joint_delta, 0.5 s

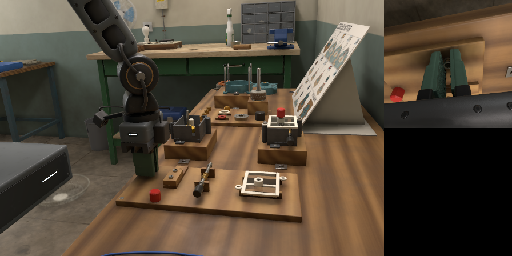R joints -30 25 127 0 28 30, 365 178 27, 0 0 -100, -1 100 0, 10. Torso joints 483. Base. Camera 621 -396 308, -25 92 -31, 97 25 -5

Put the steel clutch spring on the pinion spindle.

R432471379500650567490 B500500500
